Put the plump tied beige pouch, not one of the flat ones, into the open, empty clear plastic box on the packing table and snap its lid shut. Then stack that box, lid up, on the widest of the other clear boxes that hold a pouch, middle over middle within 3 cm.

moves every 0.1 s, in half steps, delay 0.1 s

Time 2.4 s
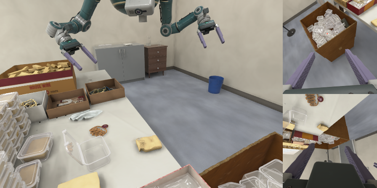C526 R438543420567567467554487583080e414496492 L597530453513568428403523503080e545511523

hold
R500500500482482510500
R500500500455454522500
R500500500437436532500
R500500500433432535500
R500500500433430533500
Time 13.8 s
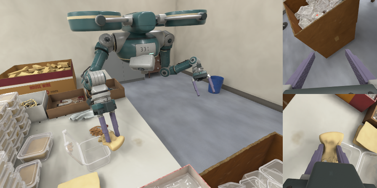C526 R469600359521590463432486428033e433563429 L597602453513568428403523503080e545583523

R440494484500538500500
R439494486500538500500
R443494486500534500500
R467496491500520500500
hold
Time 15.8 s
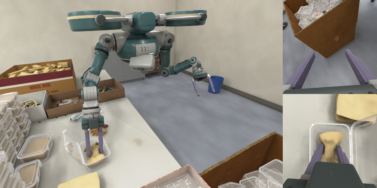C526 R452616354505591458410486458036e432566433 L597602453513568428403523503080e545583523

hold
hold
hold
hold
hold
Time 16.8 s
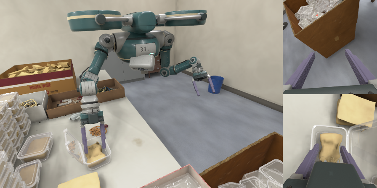C526 R453610355509591458414486451055e430565432 L597602453513568428403523503080e545583523

R541498526
R547500527
R543498524
R522476515
R501450504
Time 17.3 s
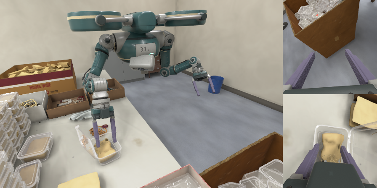C526 R463609362510591459416485448055e432568434 L597602453513568428403523503080e545583523

R493426505
R492418511
R497446510
hold
R500498500
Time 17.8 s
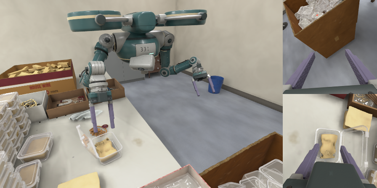C526 R462593364510590458416485448055e430564431 L597602453513568428403523503080e545583523

R500500500
R497496495500500498460
R479470479503500494460
R457444460507500493460
R444438452509500493500
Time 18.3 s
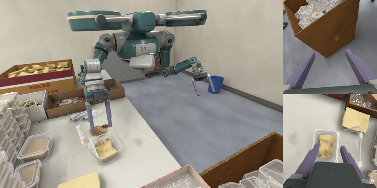C526 R459589361512591460415489448055e430562429 L597602453513568428403523503080e545583523

R438446451509500491500
R430470450507500493460
R428498454505500495463
R452534471503502496500
R485558492502502498500
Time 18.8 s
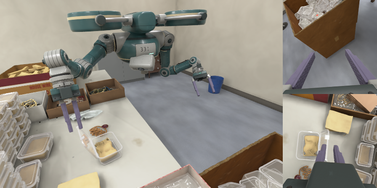C526 R442581348519593468415499447015e429546420 L597602453513568428403523503080e545583523

R524548515
R554526534
R569510542
R571508542
R569516540
